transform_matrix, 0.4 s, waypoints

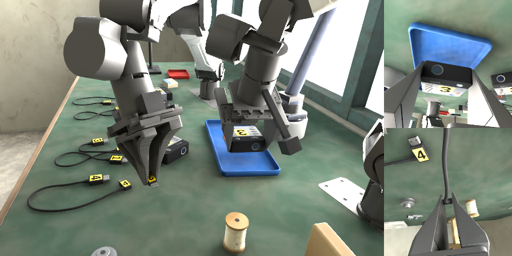R 388 126 45, -13 52 -84, -97 -25 0, 13. L 184 101 48, -13 -39 -91, 95 -30 -1, 70. Camera 479 485 305, -38 -82 -43, -91 40 3
right matrix: 0.207 -0.969 -0.131 0.388 -0.816 -0.245 0.524 0.126 -0.540 -0.001 -0.842 0.045; gripper: 0.013
left matrix: 0.274 0.953 -0.129 0.184 0.871 -0.303 -0.387 0.101 -0.408 -0.006 -0.913 0.048; gripper: 0.070

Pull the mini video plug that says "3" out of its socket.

right matrix: 0.207 -0.969 -0.131 0.389 -0.816 -0.245 0.524 0.131 -0.540 -0.001 -0.842 0.017; gripper: 0.008
left matrix: 0.294 0.946 -0.138 0.177 0.863 -0.324 -0.387 0.097 -0.411 -0.005 -0.912 0.019; gripper: 0.059
